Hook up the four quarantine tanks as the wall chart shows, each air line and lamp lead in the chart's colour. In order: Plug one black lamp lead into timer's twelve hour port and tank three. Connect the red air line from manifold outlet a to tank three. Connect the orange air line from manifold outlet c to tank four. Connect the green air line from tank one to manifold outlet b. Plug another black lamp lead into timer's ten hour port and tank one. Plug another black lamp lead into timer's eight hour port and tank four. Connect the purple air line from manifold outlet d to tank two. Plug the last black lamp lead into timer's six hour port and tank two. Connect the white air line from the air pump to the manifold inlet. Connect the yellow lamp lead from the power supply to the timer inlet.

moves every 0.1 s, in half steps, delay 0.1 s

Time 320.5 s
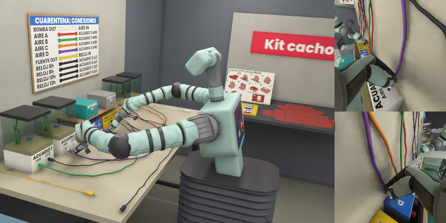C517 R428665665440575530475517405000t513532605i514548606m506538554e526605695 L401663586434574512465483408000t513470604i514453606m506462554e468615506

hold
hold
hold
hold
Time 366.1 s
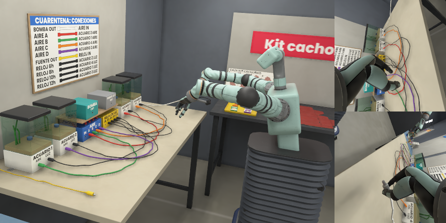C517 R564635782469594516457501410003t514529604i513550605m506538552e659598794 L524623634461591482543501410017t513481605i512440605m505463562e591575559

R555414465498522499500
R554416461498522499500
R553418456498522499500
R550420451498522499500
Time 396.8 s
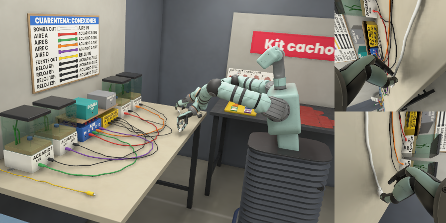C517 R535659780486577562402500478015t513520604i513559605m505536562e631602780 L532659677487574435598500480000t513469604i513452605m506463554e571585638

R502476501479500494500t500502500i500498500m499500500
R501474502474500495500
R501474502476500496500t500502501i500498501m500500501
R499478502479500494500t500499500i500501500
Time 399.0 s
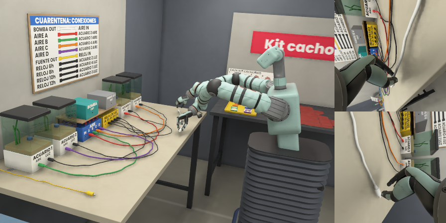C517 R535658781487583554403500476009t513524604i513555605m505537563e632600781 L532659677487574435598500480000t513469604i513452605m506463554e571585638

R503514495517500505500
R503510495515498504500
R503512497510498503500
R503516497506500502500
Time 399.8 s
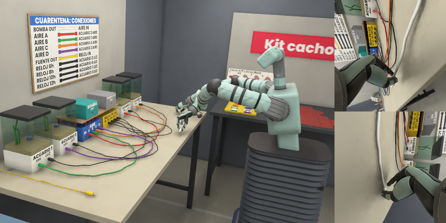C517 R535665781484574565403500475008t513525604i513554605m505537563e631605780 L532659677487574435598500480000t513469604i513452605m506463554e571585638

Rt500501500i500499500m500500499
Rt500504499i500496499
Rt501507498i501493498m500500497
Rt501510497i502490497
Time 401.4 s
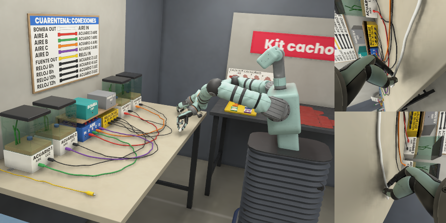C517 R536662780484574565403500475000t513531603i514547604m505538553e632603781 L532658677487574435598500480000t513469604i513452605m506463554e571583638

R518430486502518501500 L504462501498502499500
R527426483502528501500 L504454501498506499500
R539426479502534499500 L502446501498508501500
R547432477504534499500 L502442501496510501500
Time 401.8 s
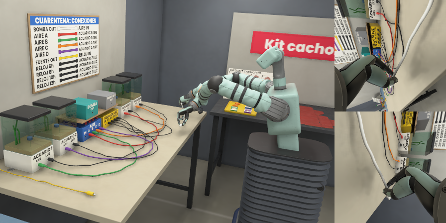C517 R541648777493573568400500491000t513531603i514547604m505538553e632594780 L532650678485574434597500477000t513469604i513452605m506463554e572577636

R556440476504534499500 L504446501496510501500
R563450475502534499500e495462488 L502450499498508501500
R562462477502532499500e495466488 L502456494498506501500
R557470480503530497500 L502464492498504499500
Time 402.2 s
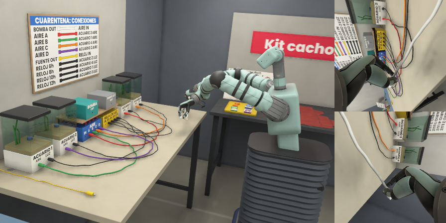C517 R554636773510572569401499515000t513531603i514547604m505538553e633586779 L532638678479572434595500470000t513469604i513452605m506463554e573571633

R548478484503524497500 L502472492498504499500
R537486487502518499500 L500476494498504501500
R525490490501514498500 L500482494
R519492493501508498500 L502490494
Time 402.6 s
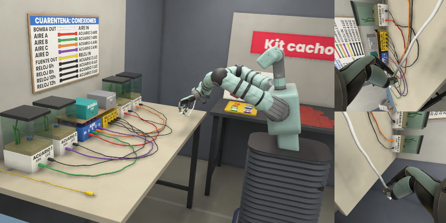C517 R563633770522571567405500531000t513531603i514547604m505538553e633582778 L532633677477571433594500467000t513469604i513452605m506463554e574569631

hold
R502496499500502500500 L502496499
R502498499
L502496499500502500500
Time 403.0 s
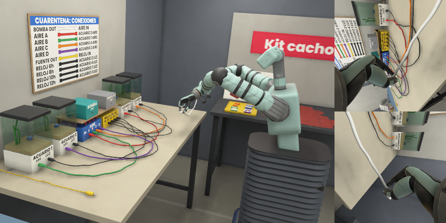C517 R565632769524570567406500533000t513531603i514547604m505538553e633582778 L532632676477571433595500467000t513469604i513452605m506463554e574568630

hold
hold
hold
B502503500
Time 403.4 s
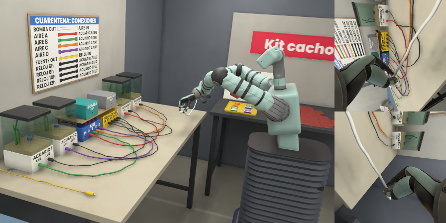C517 R565632769524570567406500533000t513531603i514547604m505538553e633582778 L532632676476571433594500467000t513469604i513452605m506463554e574568630

B508509500
B514516500
B519523500
L494502492 B524529500
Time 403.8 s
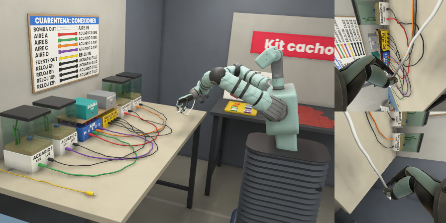C517 R558633765524571567406500533000t513531603i514547604m505538553e625582773 L525632672476570433594500467000t513469604i513452605m506463554e566569626

B529534500
B534539500
B537544500
B540547500
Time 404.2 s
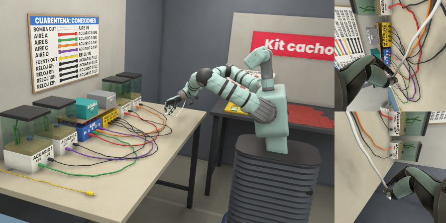C517 R538632754524571567406500533000t513531603i514547604m505538553e606582762 L505632661476570433594500467000t513469604i513452605m506463554e547569614

B542550500
B543552500
B544552500
B544552500
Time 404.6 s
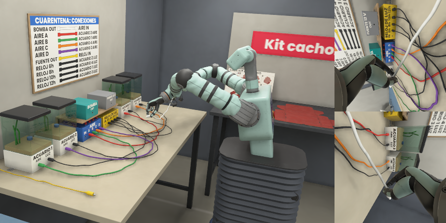C517 R512632739524570567406500533000t513531603i514547604m505538553e580582748 L479632646476571433594500467000t513469604i513452605m506463554e521568600

R502496499 B543551500
B542550500
B540547500
B537543500
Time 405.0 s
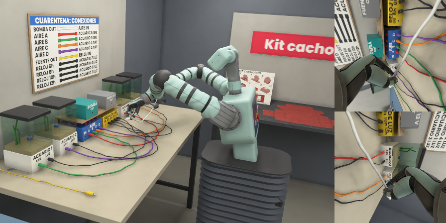C517 R487632724524570567406500533000t513531603i514547604m505538553e556582733 L454632631476571433594500466000t513469604i513452605m506463554e496568585

B533539500
B528534500
B524528500
B519522500
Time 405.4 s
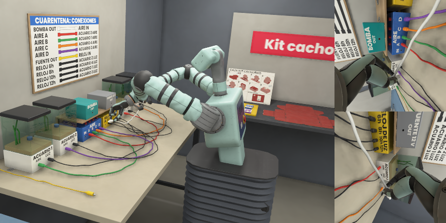C517 R470632714524570567406500533000t513531603i514547604m505538553e538582723 L437633621477571433594500466000t513469604i513452605m506463554e479568575

B513516500
B507509500
hold
hold
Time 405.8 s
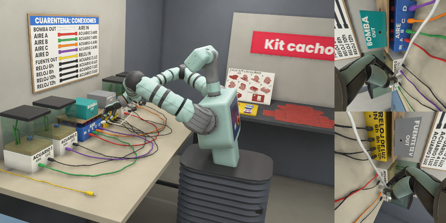C517 R465632711524570567406500533000t513531603i514547604m505538553e533582720 L432633618477571433594500467000t513469604i513452605m506463554e474568572

hold
hold
hold
hold
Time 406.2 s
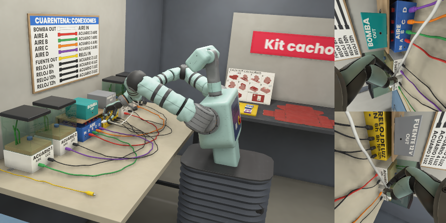C517 R465632711524570567406500533000t513531603i514547604m505538553e533582720 L432632618476571433594500467000t513469604i513452605m506463554e474568572

hold
hold
hold
hold
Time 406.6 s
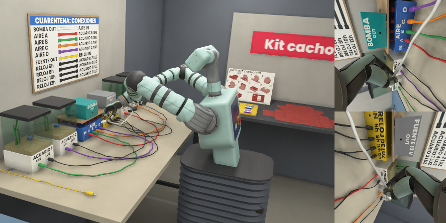C517 R465632711524570567406500533000t513531603i514547604m505538553e533582720 L432632618476571433594500466000t513469604i513452605m506463554e474568572

R498496491500496500500 L502496494
R496496484499492498500 L505492489498500499500
R491496471499484498500 L507486481496498499500
R486496459499478496500 L509482473496496501500
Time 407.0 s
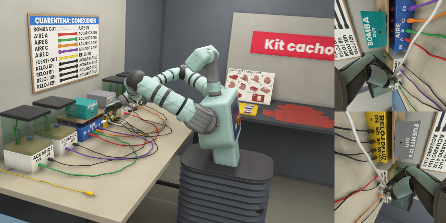C517 R464632708520571568404502527000t513531603i514547604m505538553e532582719 L433631616477570432594499467000t513469604i513452605m506463554e474567571

R482494450498470493500 L512476464494496500500
R478496442496466493500 L514470456490494499500
R477496440498464493500 L515468450488494497500t501493498i501506498
R477496440498464493500 L514464446488494497500t501492498i501508498m500499499
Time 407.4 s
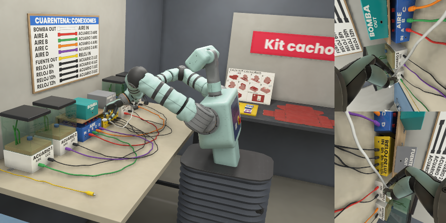C517 R458632696507571570400508502000t513531603i514547604m505538553e529584717 L435626607480565427595497470000t513469604i513452605m506463554e476561565

R477494440498464493500 L516462442488492499500t501490497i502509497
R477494440498464493500 L518462441488492499500t501489496i502511496
R476496442500464494500 L518462441486492498500t501488495i502512495m500500499
R476496442500464494500 L517462443486492496500t501487495
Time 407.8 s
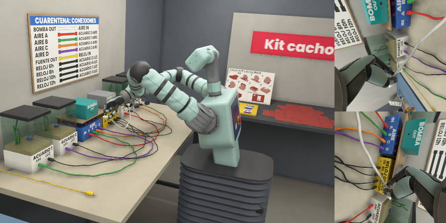C517 R452632683492572569404513475000t513531603i514547604m505538553e525586714 L439618594484558420597493475000t513468604i514453605m506462553e480554558

R476496442500464492500 L516462442486492496500i502512495
R474496441502464492500 L516462442486492496500
R474496443502464492500 L515462444488492497500
R476494444502464494500 L515462444488492497500
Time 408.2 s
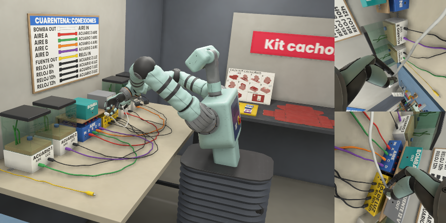C517 R445632670478572566416520450000t513531603i514547604m505538553e521588709 L442610581489551415598489481000t513468604i514453605m506462553e484549549

R476496444502464494500 L514464446488492497500
R473496445502464494500 L513466450488494497500e510494470
R471496445503464495500 L510468455488494497500
R473496445503464495500 L509472459490494497500
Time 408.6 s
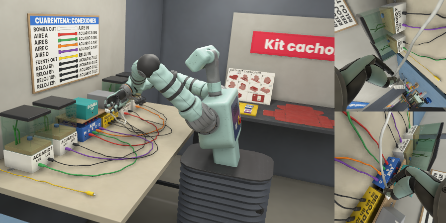C517 R438631658465572560433525430000t513531603i514547604m505538553e516590703 L444603570494544411598485487000t513468604i514453605m506462553e488546541

R474496452503466495500 L508474463492494500500t501489496i501510496
R475494456505470495500 L506476469492496498500t501491497i501509497
R474494458505476497500 L505480474492496498500t501492498i501508498
R472496459502482499500 L504482478t501495499i501505499
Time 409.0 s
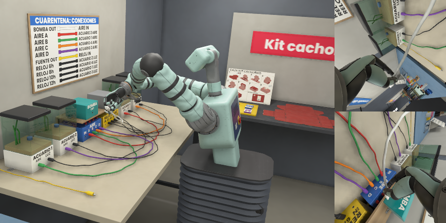C517 R431631647455572553452531418000t513531603i514547604m505538553e511592695 L445598563498539408598484491000t513469604i513453605m506462553e491544537

R472496466500488500500 L502484484496498499500i501505498m500500501
R476496475 L499486487496498499500t501493498i501506498
R483496487 L498490493m500500502
R488496497 L498494499
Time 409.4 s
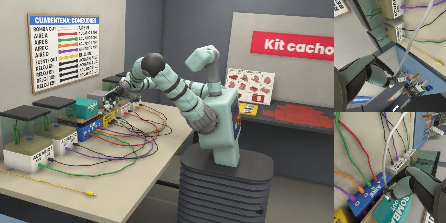C517 R425631641453572551456531416000t513531603i514547604m505538553e508593688 L444596559499538407598483492000t513469604i514452605m506462554e492544534

L501496502498500499500
hold
L504496501
hold
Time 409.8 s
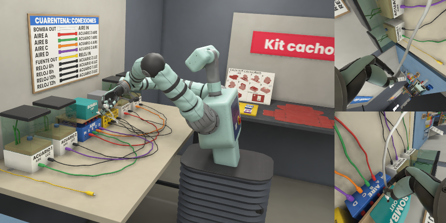C517 R424631641453572551456531416000t513531603i514547604m505538553e508593687 L444596560499537407598482492000t513469604i514452605m506462555e492544535

hold
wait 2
R501498502
L503496503
hold
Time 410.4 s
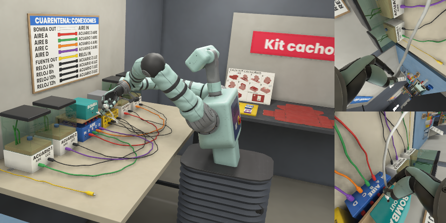C517 R424631641453572551456531416000t513531603i514547604m505538553e508594687 L444596560499537407598482492000t513469604i514452605m506462555e492544535

R504496501
hold
R502496501
R496498501
R489502501
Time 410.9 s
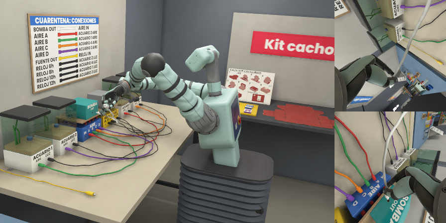C517 R423631642453572551456531416000t513531603i514547604m505538553e507594687 L444596560499537407598482492000t513469604i514452605m506462555e492544535

R484504504
R481502507
R488498505
R495496503
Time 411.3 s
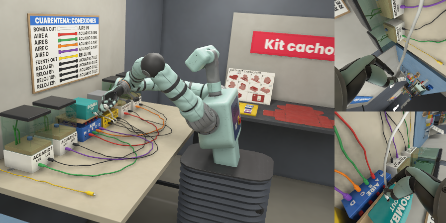C517 R419632642453572551456531416000t513531603i514547604m505538553e506595684 L444596560499537407598482492000t513469604i513452605m506462555e492544535

R497496503
R497496505
R500496506500494500500 L502496501
R504496507501486502500
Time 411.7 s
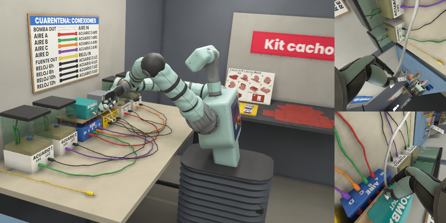C517 R418632643452572550458531415000t513531603i514547604m505538553e506596684 L444596560499537407598482492000t513469604i513452605m506462555e492544535

R506496510501484502500
R506498510499484502500
R504498509500484500500
R501498511500484500500
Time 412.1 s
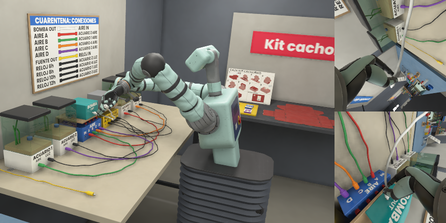C517 R418632644445571544468531410000t513531603i514547604m505538553e507597687 L444596560499537407598482492000t513469604i513452605m506462555e492544535

R500498508
R498498506
R497498503
hold
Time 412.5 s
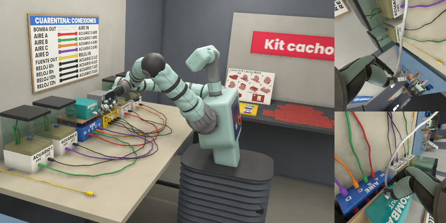C517 R418632645443571541472531409000t514531603i514547604m505538553e508598688 L444596560499537407598482492000t513469604i513452605m506462555e492544535

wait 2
Rt500511496i501489496
R500500506
R500502508
R496500507
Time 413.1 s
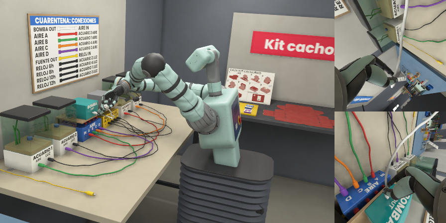C517 R418632645443571541472531409000t514532603i514547604m505538553e508598688 L444596560499537407598482492000t513469604i513452605m506462555e492544535

R494498507
R494498507
R494498509
R492498508502500501500
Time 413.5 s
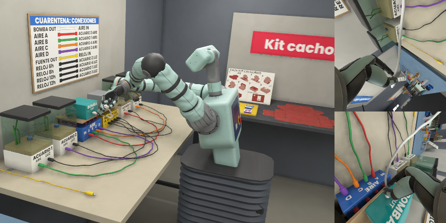C517 R417632646443571541472531409000t514532603i514547605m505538553e507598688 L444596560499537407598482492000t513469604i513452605m506462555e492544535

R491500510
R489500511
R486500513
R486500513
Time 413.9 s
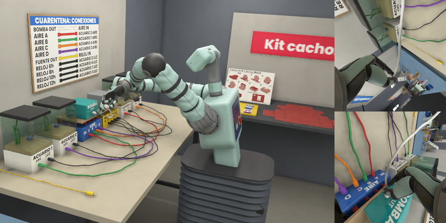C517 R416632646443571541473531409000t514532603i514547605m505538553e507598686 L445596559499537407598482492000t513469604i513452605m506462555e491544535

R489502510
R489500511
R486500513
hold
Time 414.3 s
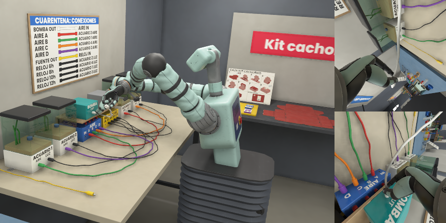C517 R416632646443571541473531409000t515532603i514547604m505538553e507599685 L445595559499537407598483492000t513469604i513452605m506462555e491544535

hold
R495502511t499511496
R502502509t499507498i501493497m500500502e504494509 L497500503
R507502506t499499500i500501500m500498505 L498506508
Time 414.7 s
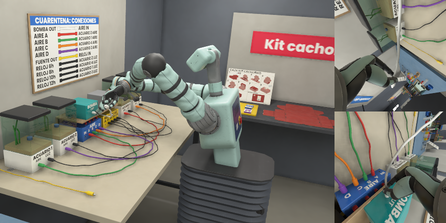C517 R416632646443571541473531409000t514532603i514547604m505538553e507598687 L444596560499537407598482492000t513469604i513452605m506462555e491544535

R512500503t498493501i499506501m500499508 L500512515501504502500
R512496501t498492501i499506501 L502520523503510503500
R511490499i499506500m500500504 L500528529503518503500
R509484498t500497501i500502500 L500532531507526504500e473532493
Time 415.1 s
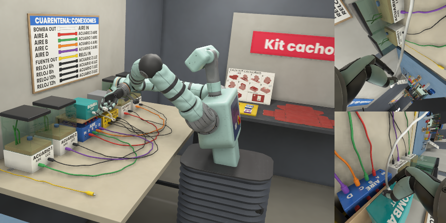C517 R417632647443571542472531409008t513525604i513554605m505537561e508597689 L443601565492538408598484484000t513469604i513452605m506462555e489546537

R511480499m500500502 L500532529509530505500t501492498i501508498e472538482
R514476502 L499530527510532503500t501490497i502509497m500500499
R516472509 L499530527510534503500t501489496i502510496
R521472516498502499500 L499530529510534503500t501487495i502512495m500500498
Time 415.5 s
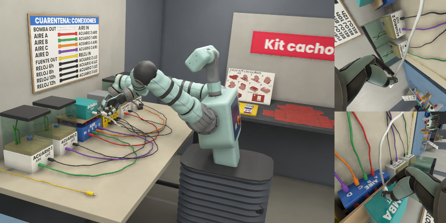C517 R419628647443571542472531409009t513524605i513555605m506536562e509595691 L441609571469544416591488461000t513469604i514453606m506462554e484553532

R524472519496506499500 L499530529510534503500t501486495i502513495
R523474521492512498500 L499530529510532503500t501486495i502514495
R520480520492514498500 L500528525510530501500
R511488511494508498500 L500516515508520500500
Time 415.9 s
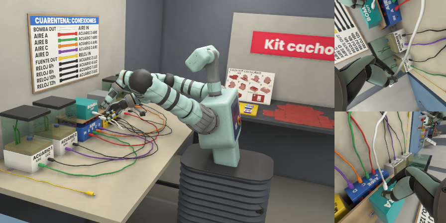C517 R424623651447573543466528410009t513524605i513554605m506537562e512592696 L440616578450549429579493439000t513469604i514453606m506462553e481561527

R505494503
L502498501500502500500t501489497i501510496
Lt500493498i500506498
Lm500500501
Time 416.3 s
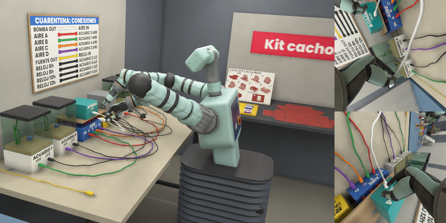C517 R424623652448574542465527410009t513524605i513554605m506537562e512592697 L440617578447550431577494437000t513469605i514453606m506462553e481562526

Le486532492
Lm500500502e476560483
Lt501492497i501508497e474570483
Lt501490497i501509497e475572485
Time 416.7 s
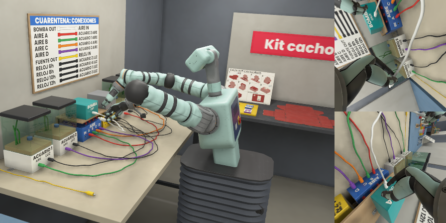C517 R424623652448574542465527410009t513524605i513554605m506537562e512592697 L440617579448550431577494437000t512469605i513453606m506463554e477572523

Lt501489496i502511496m500500499e477570492
Lt501488496i502512496e479576492
L503498503t502486496i503513495e480578499
Lt502485495i503514494m500500499e482578506
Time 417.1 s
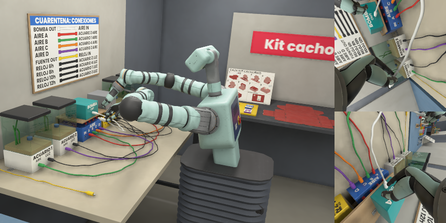C517 R424623652448574542465527410009t513524605i513554605m506537562e512592697 L440617578448550431577494437000t512469605i514453606m506462554e473587521

Le486578507
Li501515494e487584509
L504496501e490574514
Le494544513
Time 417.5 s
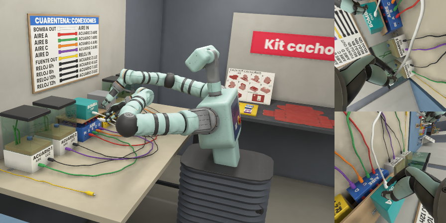C517 R424623652448574542465527410009t513524605i513554605m506537562e512592697 L440617578448551431577494437000t513468605i517453606m506462553e471603522

hold
Lt501487496i499513495
Lt501489496i499511496
hold
